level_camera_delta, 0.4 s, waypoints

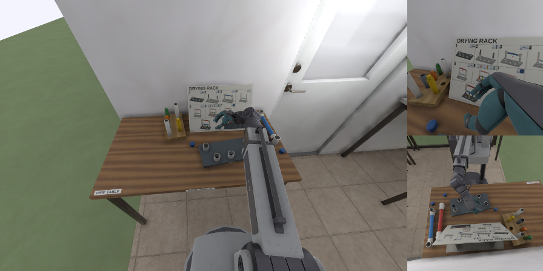R 76 595 633, -64 77 -3, -5 0 100, 42, tips 15 19 122, 24 76 123, 6 76 123, -9 31 78, -19 32 71. Base. Camera 747, 0 74 67, 100 0 0

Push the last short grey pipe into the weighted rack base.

R354478538502475492499t500500500i500500500m500500500r500500499l500500500 B500500500
